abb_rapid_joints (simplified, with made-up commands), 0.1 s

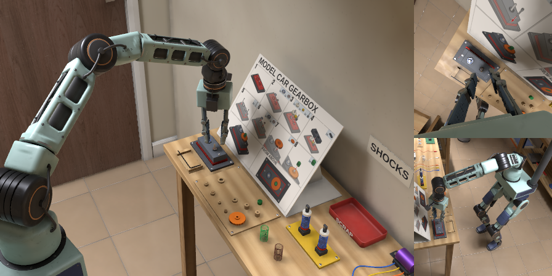R joints -30 60 -44 65 40 68 129, 659 97 86, 1 0 -100, 62 -78 1, 35. Torso joints 362. Base. Camera -190 -873 1104, 50 60 -62, 76 -65 -1
MoveAbsJ [-30.3,60.1,-43.5,65.2,40.0,68.2,129.5], v10, fine, tool0;
g_MoveTo 35.5;
Set_torso [362.0];
Set_base [0.0,0.0,0.0];

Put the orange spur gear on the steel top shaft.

MoveAbsJ [-32.4,53.5,-45.3,77.5,41.6,60.6,129.1], v500, fine, tool0;
g_MoveTo 68.4;
Set_base [-0.1,-0.1,0.0];
